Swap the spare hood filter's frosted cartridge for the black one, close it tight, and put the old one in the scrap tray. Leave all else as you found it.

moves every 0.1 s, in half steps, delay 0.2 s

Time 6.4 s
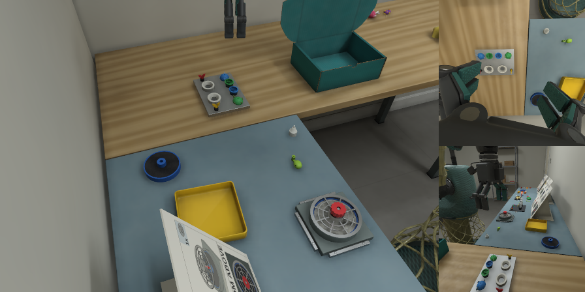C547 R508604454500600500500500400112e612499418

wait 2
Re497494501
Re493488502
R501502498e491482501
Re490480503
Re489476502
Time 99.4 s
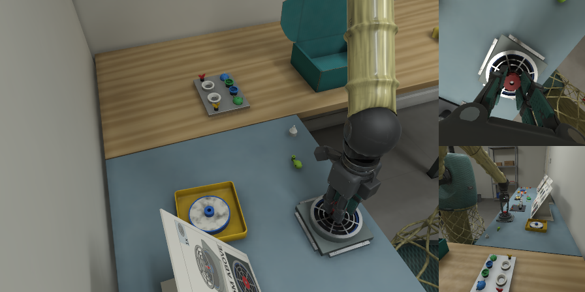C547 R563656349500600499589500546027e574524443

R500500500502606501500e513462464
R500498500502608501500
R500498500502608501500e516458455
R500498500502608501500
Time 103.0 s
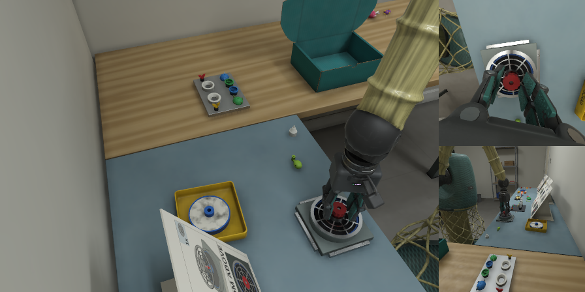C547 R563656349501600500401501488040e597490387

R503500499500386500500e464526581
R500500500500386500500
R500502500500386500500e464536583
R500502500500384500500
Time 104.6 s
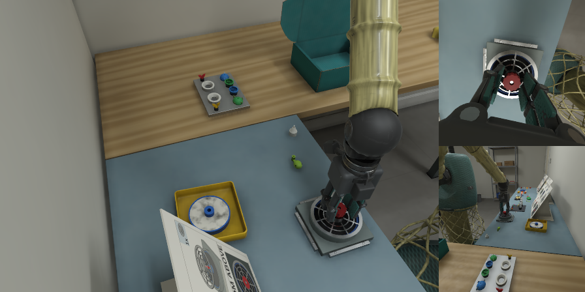C547 R563656349500600500593500536040e575522441

R500500500500400500500e492530523
R503500499501400498500
R502500501501400498500e493528519
R500500500500400500500
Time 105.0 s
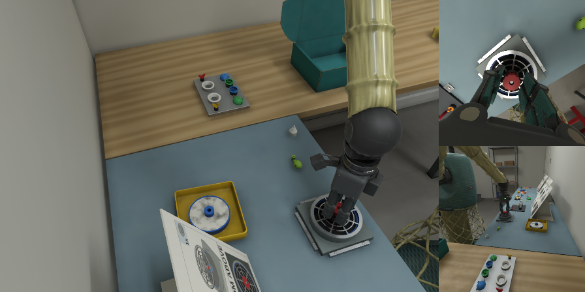C547 R564656349500600500541500591040e573529446

R500500500498426499475
R501500498498478499500e498508506
R501500498500530500500
R500500500502572501500e502488488
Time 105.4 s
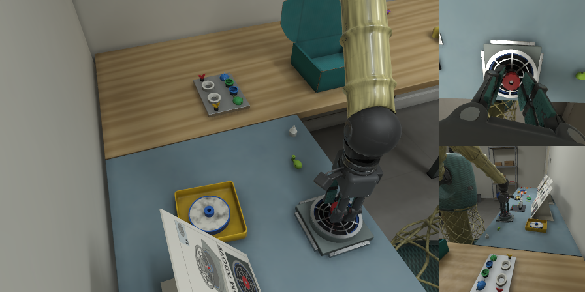C547 R563656349500600500493500600029e572532449

R500500500502594501500
R500500500502600501500e507474481
R500500500502602501500
R500500500502602501500e507470475
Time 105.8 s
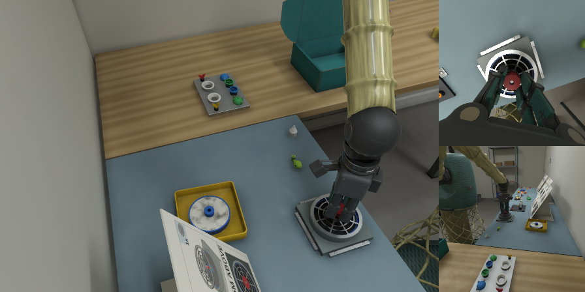C547 R563656349500600499554500584028e573528446

R499500502502600501500
R499500502502600501500e508468471
R499500502502602501500
R499500502502606501500e510464465
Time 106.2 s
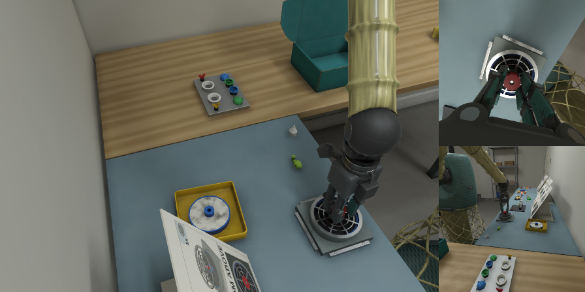C547 R563656349500600499597500522028e575522441

R499500502502606501500
R499500502502606501500e516460457
R499500502503608499500
R499498502503608499500e520456445
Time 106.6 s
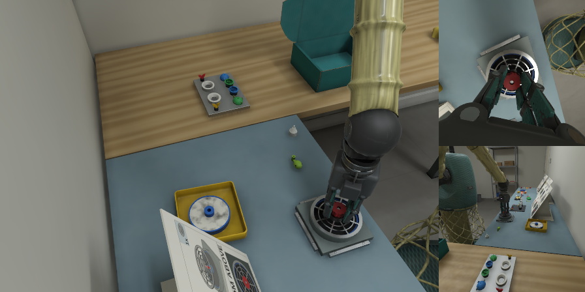C547 R563656349500600499583499445028e578514433

R502498501502610501500e521456442
R502498501502610501500
R502498501502612501500
R502498501502614501500e533454420
